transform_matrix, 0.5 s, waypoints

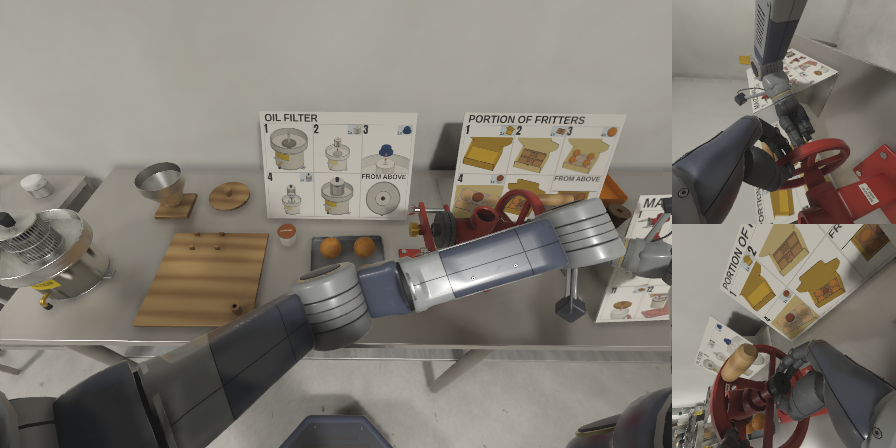R 501 -427 989, 13 99 -8, 84 -15 -52, 25, tips 10 26 123, 24 66 125, 6 66 124, -10 41 57, -22 42 51. L 443 -393 1056, 68 -1 -73, 1 100 0, 12, tips 14 -33 124, 22 -60 125, 5 -60 125, -10 -43 56, -22 -42 51. Base. Head 0 50. Camera 111 -3 1478, 64 0 -77, 0 -100 0
right matrix: 0.529 0.838 0.132 0.501 -0.003 -0.154 0.988 -0.427 0.849 -0.523 -0.079 0.989; gripper: 0.025; thumb: 0.010 0.026 0.123; index: 0.024 0.066 0.125; middle: 0.006 0.066 0.124; ring: -0.010 0.041 0.057; little: -0.022 0.042 0.051
left matrix: -0.734 0.009 0.679 0.443 0.004 1.000 -0.009 -0.393 -0.679 -0.004 -0.734 1.056; gripper: 0.012; thumb: 0.014 -0.033 0.124; index: 0.022 -0.060 0.125; middle: 0.005 -0.060 0.125; ring: -0.010 -0.043 0.056; little: -0.022 -0.042 0.051
base: 0.000 0.000 0.000
head: 0.002 0.871

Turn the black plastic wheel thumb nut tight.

right matrix: 0.533 0.835 0.134 0.501 -0.004 -0.156 0.988 -0.428 0.846 -0.527 -0.080 0.989; gripper: 0.033; thumb: 0.009 0.022 0.124; index: 0.023 0.071 0.125; middle: 0.006 0.071 0.125; little: -0.021 0.041 0.052
left matrix: -0.731 0.010 0.682 0.441 0.009 1.000 -0.004 -0.393 -0.682 0.003 -0.731 1.057; gripper: 0.001; thumb: 0.018 -0.062 0.112; index: 0.020 -0.043 0.118; middle: 0.006 -0.047 0.118; little: -0.021 -0.041 0.052
head: 0.005 0.870
